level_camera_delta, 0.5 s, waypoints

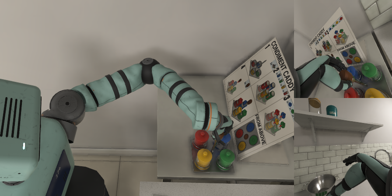R 71 527 -29, 74 51 44, 65 -37 -67, 81, tips 13 -10 103, 18 89 104, 3 89 105. L 233 721 425, 0 100 0, -82 0 -57, 27, tips 13 -20 104, 20 -59 105, 5 -60 105. Base. Camera 874, -1 77 63, 100 2 0

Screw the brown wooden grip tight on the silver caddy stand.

R500500501500500500500 L500500500500584501483t501488498i500505499m500506499 B500500500
